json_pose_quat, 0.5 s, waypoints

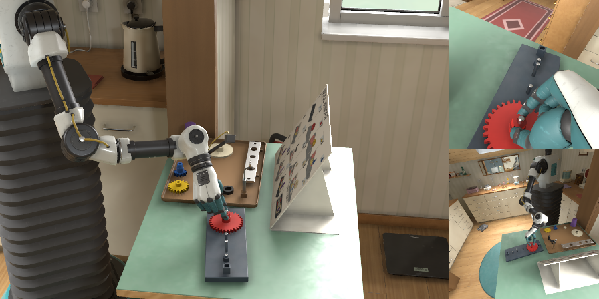R 373 -614 55, 35 -19 -92, -42 -91 3, 5, tips 15 32 124, 16 59 125, 7 45 63, -10 43 56, -22 42 51. Base. Camera -222 -1996 1130, 34 80 -50, 92 -39 0
{"arm": {"position": [0.373, -0.614, 0.055], "rotation": [0.056, 0.957, -0.207, 0.196], "gripper": 0.005, "thumb": [0.015, 0.032, 0.124], "index": [0.016, 0.059, 0.125], "middle": [0.007, 0.045, 0.063], "ring": [-0.010, 0.043, 0.056], "little": [-0.022, 0.042, 0.051]}, "base": [0.000, 0.000, 0.000]}

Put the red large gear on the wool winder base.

{"arm": {"position": [0.373, -0.614, 0.057], "rotation": [0.056, 0.957, -0.208, 0.194], "gripper": 0.012, "thumb": [0.015, 0.027, 0.125], "index": [0.015, 0.065, 0.126], "ring": [-0.011, 0.044, 0.055], "little": [-0.021, 0.042, 0.051]}, "base": [0.000, 0.001, 0.000]}
